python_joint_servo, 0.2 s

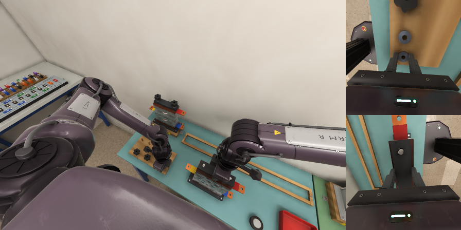R joints 102 18 -117 118 -65 -1 97, 348 -46 214, 0 -1 -100, -100 0 0, 40. L joints 71 45 -125 107 -45 -25 55, 314 203 23, 0 0 -100, 100 0 0, 27. Torso joints 873. Base. Camera 123 38 779, 56 31 -77, 48 -88 0
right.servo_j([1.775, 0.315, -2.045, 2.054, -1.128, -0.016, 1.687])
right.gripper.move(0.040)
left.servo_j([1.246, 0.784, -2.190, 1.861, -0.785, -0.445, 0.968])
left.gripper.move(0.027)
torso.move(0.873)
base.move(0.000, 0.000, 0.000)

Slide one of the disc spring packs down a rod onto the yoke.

right.servo_j([1.776, 0.310, -2.042, 2.053, -1.134, -0.014, 1.695])
right.gripper.move(0.000)
left.gripper.move(0.001)
